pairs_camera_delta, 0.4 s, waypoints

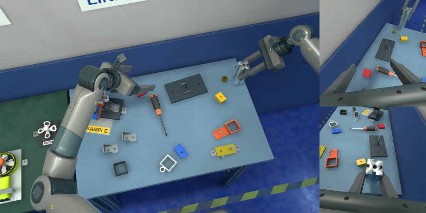R 323 -138 1180, -64 41 65, -13 -89 43, 37. L -72 -103 1079, 46 -10 88, 74 60 -31, 108. Base. Camera 1123, -3 -43 -90

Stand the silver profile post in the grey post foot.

R: position x=-156 y=-17 z=-58 rotation rx=+0.0 ry=-3.6 rz=-7.3 grip=-10 | L: position x=+0 y=+0 z=+0 | base forward=+0 left=+0 turn_left=+0.0
